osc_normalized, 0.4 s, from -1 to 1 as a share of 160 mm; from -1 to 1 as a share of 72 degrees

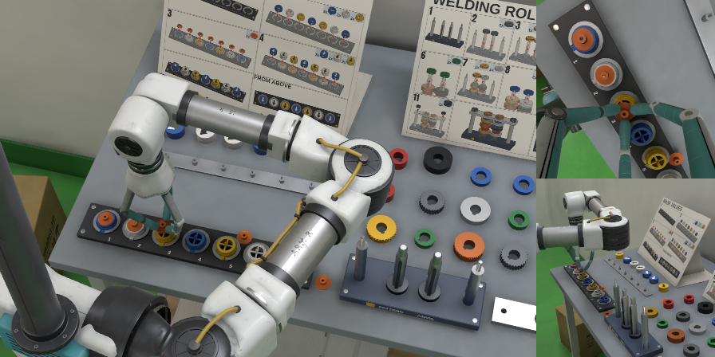R 359 58 55, 0 0 -100, 64 -77 0, 16, tips 0 -15 198, 12 7 198, -13 6 198. Base. Camera -313 -524 1468, 49 26 -83, 41 -91 -4

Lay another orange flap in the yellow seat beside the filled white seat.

[0.003, 0.001, -0.063, 0.001, 0.008, 0.000, 0.99, 0.000, 0.000, 0.000, 0.000, 0.000, 0.000, 0.000, 0.000, 0.000, 0.000, 0.000, 0.000]
